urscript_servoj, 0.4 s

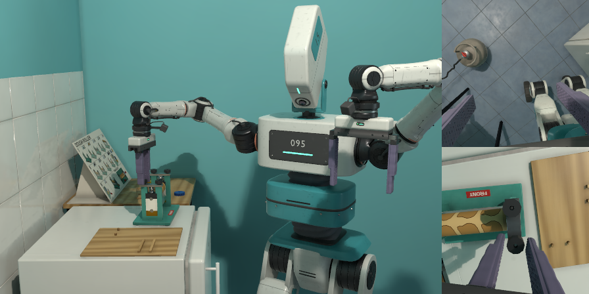R joints 63 119 -57 108 -75 94 -112, 230 -573 169, 0 0 -100, 96 27 0, 34. L joints -12 137 35 111 -42 87 -140, 353 263 298, 0 0 -100, 0 -100 0, 128. Torso joints 355. Base. Camera 1494 613 607, -82 -55 -18, -55 83 -1
servoj([1.0966, 2.0793, -0.9958, 1.8909, -1.3085, 1.6377, -1.9569]) # right
rq_move(188) # right
servoj([-0.2029, 2.3883, 0.6173, 1.9335, -0.7259, 1.5249, -2.4510]) # left
rq_move(0) # left
set_torso([0.355])
set_base([0.000, 0.000, 0.0000])

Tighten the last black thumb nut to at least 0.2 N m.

servoj([1.1063, 2.0741, -1.0006, 1.8884, -1.3130, 1.6440, -2.1393]) # right
rq_move(255) # right
set_base([0.000, 0.000, -0.0003])
